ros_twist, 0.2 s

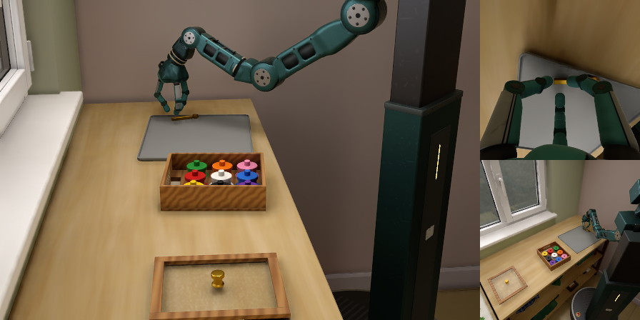R 651 172 44, 0 0 -100, -86 -50 0, 28, tips 0 -23 152, 19 11 152, -19 11 152. Base. Camera -879 1620 710, 61 -70 -37, -76 -65 0

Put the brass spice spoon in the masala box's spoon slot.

twist: {linear: {x: -0.002, y: 0.001, z: -0.034}, angular: {x: 0.00, y: 0.00, z: 0.04}}
gripper: {position: 0.029}
thumb: {thumb_x: 0.000, thumb_y: 0.000, thumb_z: 0.000}
index: {index_x: 0.000, index_y: 0.000, index_z: 0.000}
middle: {middle_x: 0.000, middle_y: 0.000, middle_z: 0.000}
cmd_vel: {linear: {x: 0.000, y: 0.000}, angular: {z: 0.00}}
